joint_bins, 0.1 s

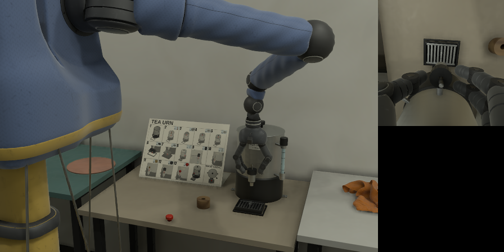R joints 77 47 -103 91 -66 -11 35, 759 -354 174, 2 0 -100, -14 99 0, 46, tips 0 -35 176, 15 33 178, -15 33 178. Torso joints 922. Base. Camera -774 -907 779, 85 46 -26, 48 -88 -1

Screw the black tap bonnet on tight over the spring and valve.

128 129 128 129 128 128 128 76 128 128 128 128 128 128 128 128 128 128 128 128 128
